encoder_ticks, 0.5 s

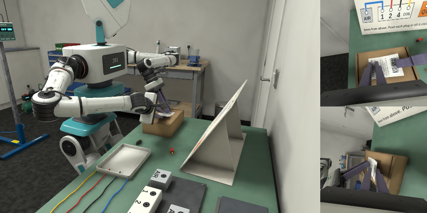R joints 66 60 -77 108 -52 47 25, 428 -67 89, 1 87 -50, 0 -50 -87, 16. L joints 89 18 -90 121 -121 97 100, 434 23 80, 51 0 -86, 0 -100 0, 13. Torso joints 333. Base. Camera 795 -984 479, -35 87 -33, 93 37 0
2805,2728,1169,3280,1457,2588,2335,16,3058,2256,1028,3424,673,3150,3190,13,333,0,0,2048

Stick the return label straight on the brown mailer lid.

2804,2812,1218,3260,1531,2684,2272,16,3064,2188,1041,3368,690,3164,3195,13,333,0,0,2048
